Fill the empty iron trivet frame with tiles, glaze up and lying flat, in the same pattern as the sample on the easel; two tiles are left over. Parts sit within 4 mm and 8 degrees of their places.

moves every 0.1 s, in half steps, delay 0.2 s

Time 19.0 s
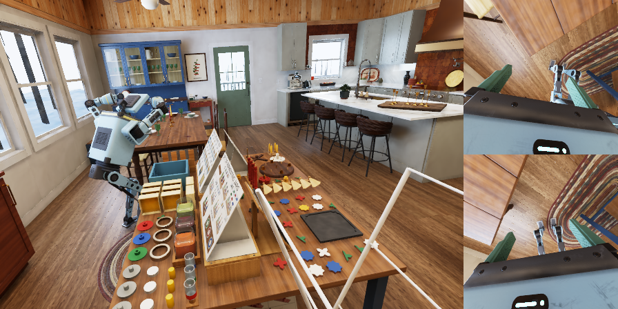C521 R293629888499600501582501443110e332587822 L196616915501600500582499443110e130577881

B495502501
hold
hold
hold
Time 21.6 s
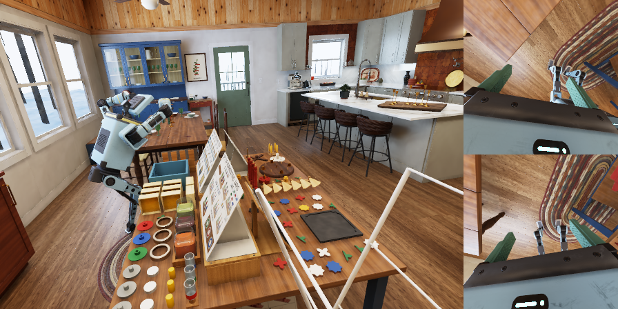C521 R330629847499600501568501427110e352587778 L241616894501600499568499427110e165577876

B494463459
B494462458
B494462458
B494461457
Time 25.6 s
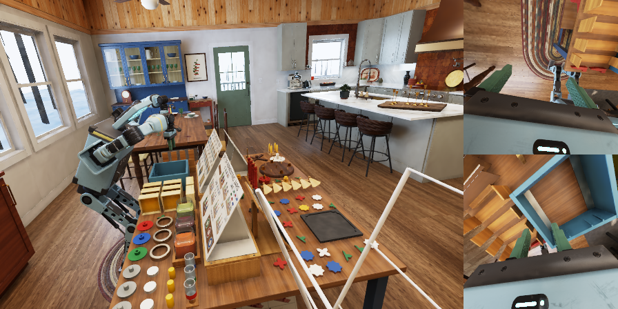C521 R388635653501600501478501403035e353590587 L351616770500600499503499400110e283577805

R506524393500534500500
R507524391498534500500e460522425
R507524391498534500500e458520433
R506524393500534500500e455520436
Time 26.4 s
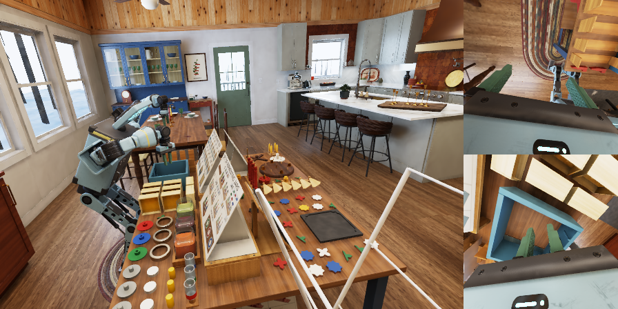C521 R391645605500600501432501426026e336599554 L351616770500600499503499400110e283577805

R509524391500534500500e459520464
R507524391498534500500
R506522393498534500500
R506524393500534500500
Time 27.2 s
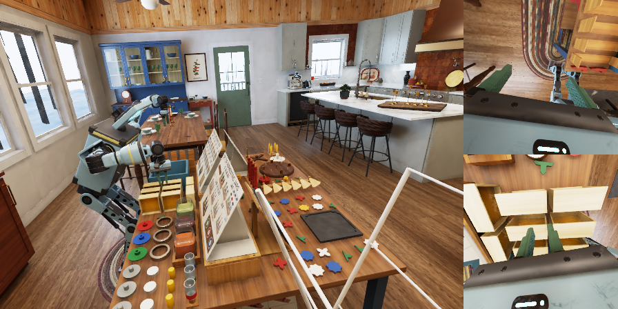C521 R394656557500600501405500470026e320610539 L351616770500600499503499400110e283577805

R505556415498526500500
R505570435498520500500
R504576458500514500500
R502574474500508500500
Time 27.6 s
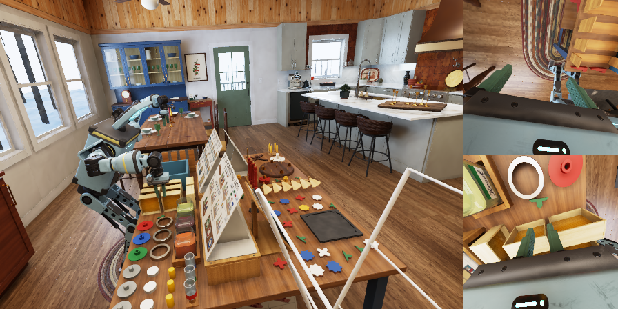C521 R395666537500600500400500491026e318614537 L351616770500600499503499400110e283577805

R501558486498504500500
R500538492
R501518496
hold
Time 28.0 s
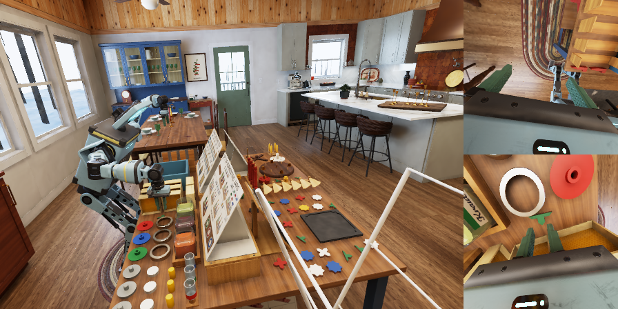C521 R396680531499600500400499497026e319619537 L351616770500600499503499400110e283577805

hold
hold
hold
R500484500
R500464500
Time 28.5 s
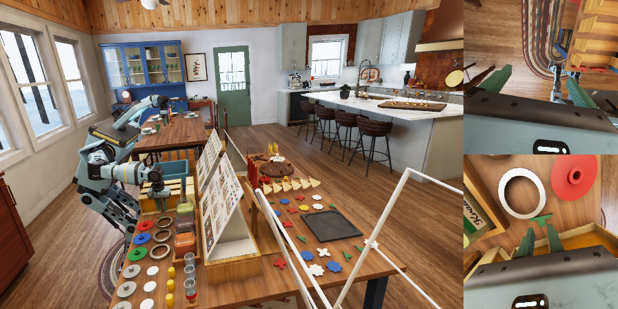C521 R396682531500600500400500497026e319619537 L351616770500600499503499400110e283577805

R500440500
R500426500500502500500e497472503
R502426500
R500438500
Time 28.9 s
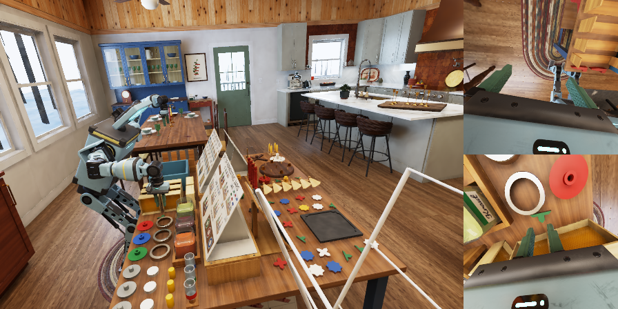C521 R396672531500600500400500497026e319618537 L351616770500600499503499400110e283577805

R500456500
R500474500
R500488500
R500496500
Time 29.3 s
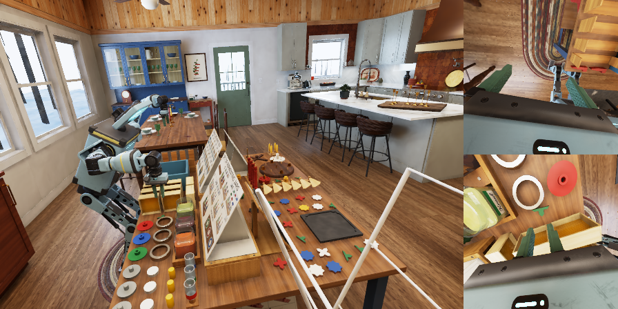C521 R396660531500600500400500498026e319613538 L351616770500600499503499400110e283577805

hold
hold
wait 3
R500518500
R500538500
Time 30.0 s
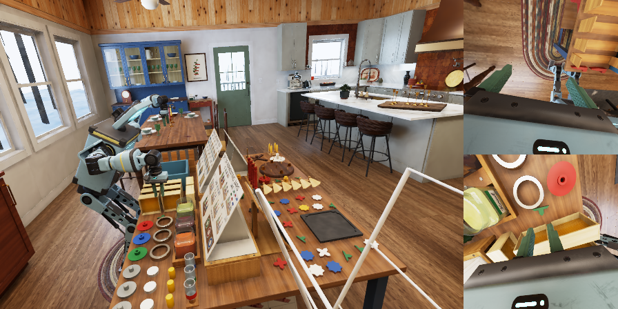C521 R396659531500600500400500498026e319612538 L351616770500600499503499400110e283577805

R498562502
R497578503
R498588502
R498586502502500498500e498520498
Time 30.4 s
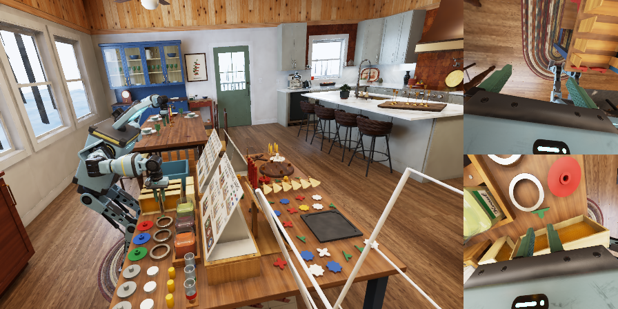C521 R395669531500600500400500498026e319615537 L351616770500600499503499400110e283577805

R496572501
R498556502
R498538502
R500522502
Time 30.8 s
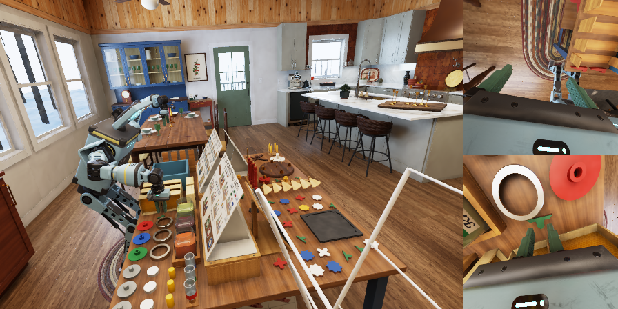C521 R395686532500600500400500498026e319620537 L351616770500600499503499400110e283577805

R500514500
R500514500
hold
hold
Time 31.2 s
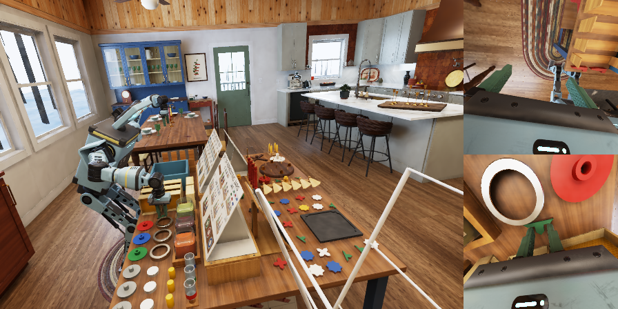C521 R395692532500600500400500498026e319622537 L351616770500600499503499400110e283577805

R500500500500500500487
hold
hold
hold
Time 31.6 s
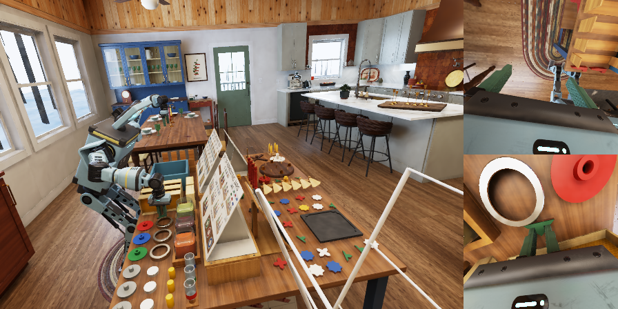C521 R395692532500600501400500498016e319622537 L351616770500600499503499400110e283577805

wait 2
R500486500
R500468500
R500450502
R498438508
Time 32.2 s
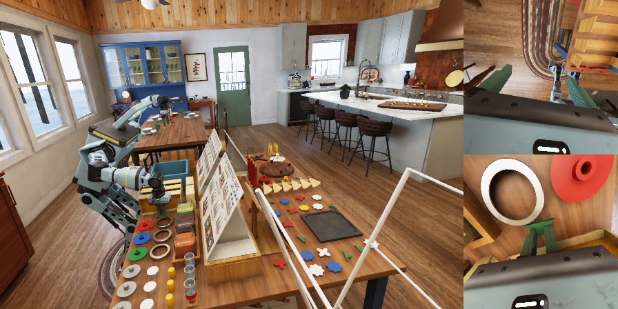C521 R395690532500600501400500498016e319622537 L351616770500600499503499400110e283577805

R498420518
R498408526
R496410536e495466503
R492422545e495468503
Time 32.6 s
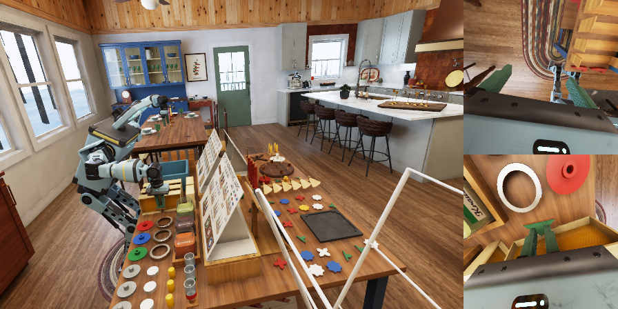C521 R394675534501600501400501498016e317619536 L351616770500600499503499400110e283577805

R490430559
R489432573
R487436585
R486440589500502500500
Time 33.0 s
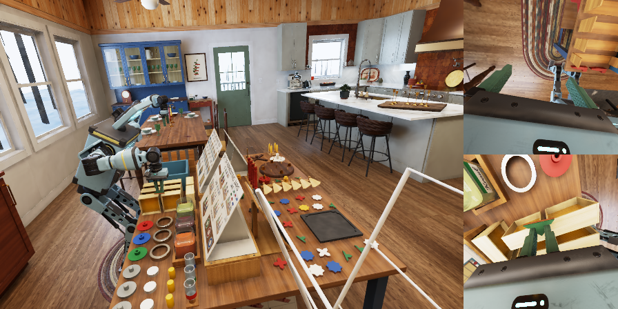C521 R393658546501600500400501498016e316612537 L351616770500600499503499400110e283577805

R486444589
R486446587
R486450577e516466518
R490460563
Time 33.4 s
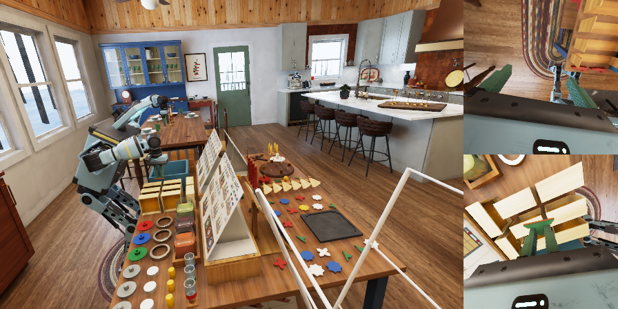C521 R389645565501600500400501499016e318608539 L351616770500600499503499400110e283577805

R494470546
R496482528
R497492514
R499498504
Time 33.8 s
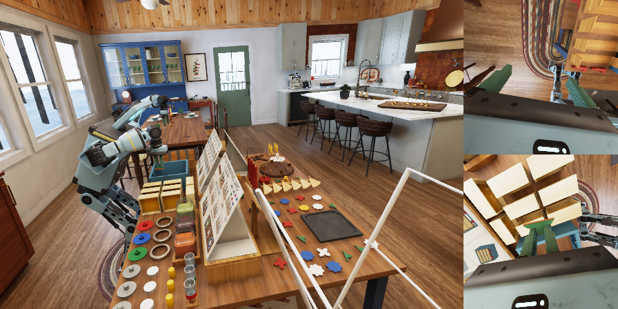C521 R387637577500600500400500498016e321602542 L351616770500600499503499400110e283577805

hold
hold
hold
B500502504
B500505511
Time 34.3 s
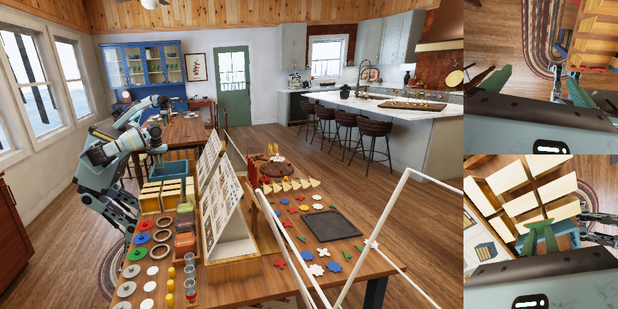C521 R387636578500600500400500498016e322601542 L351616770500600499503499400110e283577805

B501508519
B501511527
B501515535
B501518541
